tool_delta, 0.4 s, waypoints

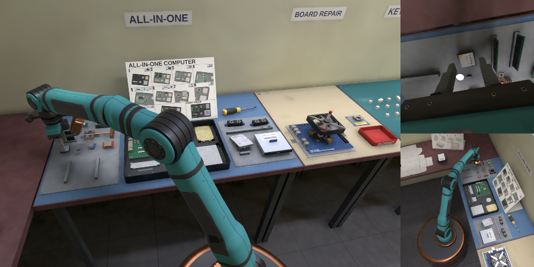R -549 744 779, 0 100 -1, -29 1 96, 46. Camera 786, 2 65 76, 100 -3 0

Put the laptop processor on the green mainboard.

R500500518500500500500
